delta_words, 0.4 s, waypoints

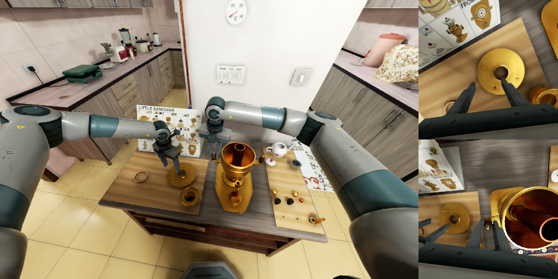R 24 528 452, 0 100 0, 93 0 -38, 27. L -206 641 464, 0 100 0, 88 0 -47, 74. Camera 1514, 0 68 73, 100 0 0

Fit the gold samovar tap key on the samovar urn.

R up 14 near 1 open 9 L right 0 tipaway 0
